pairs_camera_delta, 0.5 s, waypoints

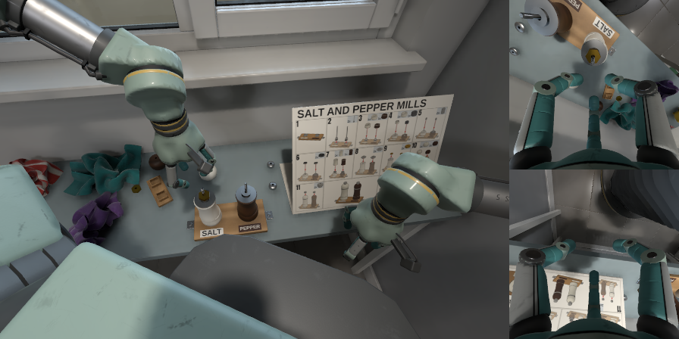R 240 165 534, 0 61 79, -98 -17 14, 63, tips 0 -40 147, 34 20 147, -34 20 146. L -145 9 522, -1 57 82, -31 78 -55, 38, tips 0 27 147, 23 -14 147, -23 -14 147. Base. Head 21 52. Camera 611, 0 -61 -79

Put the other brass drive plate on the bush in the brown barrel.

R: position x=+0 y=+0 z=+0 thumb thumb_x=+0 thumb_y=-1 thumb_z=+0 index index_x=+0 index_y=+0 index_z=+0 middle middle_x=+0 middle_y=+0 middle_z=+0 | L: position x=-167 y=-70 z=+24 rotation rx=+9.2 ry=-14.3 rz=-15.3 thumb thumb_x=+0 thumb_y=+0 thumb_z=+0 index index_x=+0 index_y=+0 index_z=+0 middle middle_x=+0 middle_y=+0 middle_z=+0 | base forward=+0 left=+0 turn_left=+0.0
